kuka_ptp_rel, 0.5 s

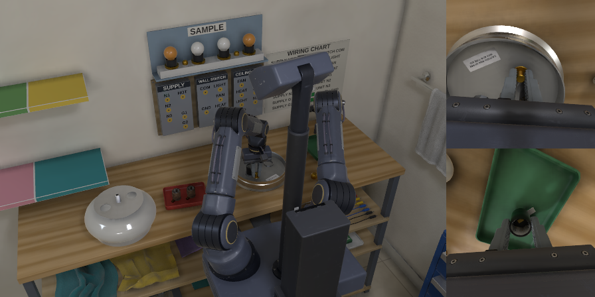R joints 10 52 -35 59 11 64 116, 559 -474 901, 0 0 -100, 49 -87 0, 33. L joints -43 61 -10 76 -9 55 33, 466 -109 905, 0 1 -100, 17 99 1, 13. Torso joints 533. Base. Camera -819 460 2042, 77 -26 -58, -34 -94 -3

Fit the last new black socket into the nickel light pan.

R: PTP_REL {A1 0.10, A2 0.17, A3 0.03, A4 -0.29, A5 0.03, A6 0.15, A7 0.01}
R: GRIP(27.0)
L: PTP_REL {A1 0.41, A2 1.05, A3 -0.02, A4 0.27, A5 -0.06, A6 -1.35, A7 -0.07}
L: GRIP(0.3)
